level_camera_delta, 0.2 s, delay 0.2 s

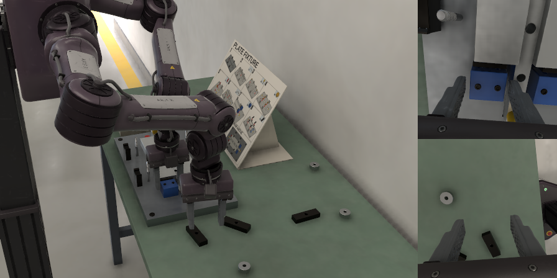R -6 797 996, -1 100 0, -98 -1 -18, 57. L -112 901 1298, 0 100 0, 94 0 33, 53. Base. Camera 963, 0 50 86, 100 0 0

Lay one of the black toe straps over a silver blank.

R492527541500489499489 L491453524 B500500500
